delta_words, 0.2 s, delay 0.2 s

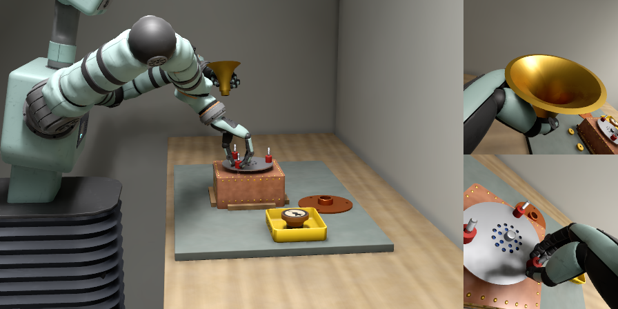R 12 402 1503, 3 100 1, 97 -3 -26, 10, tips 13 27 104, 21 50 105, 6 49 106. L -23 285 1970, 9 31 -95, -100 0 -9, 28, tips 13 -19 104, 20 -58 105, 5 -60 105. Base. Camera 1363, 0 25 97, 100 1 0

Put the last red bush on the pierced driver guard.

R left 1 away 1 tipaway 0 open 14t500493500i500509500m500510500 L away 1 tipaway 0 close 15t501487497i500506499m501506498 B500500500
